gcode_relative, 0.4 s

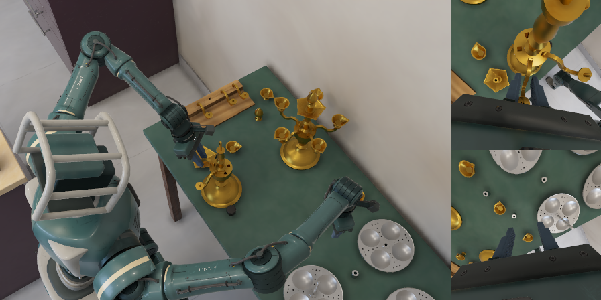R 598 -324 986, -1 -1 -100, -36 -93 1, 46. L 415 92 928, 22 -31 -93, -81 -59 1, 20. Base. Camera 20 -672 2403, 28 44 -86, 84 -54 0

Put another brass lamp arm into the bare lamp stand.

T2 G91 G1 X0.5 Y1.8 Z37.8 A1.0 B0.5 C2.6 S20.3
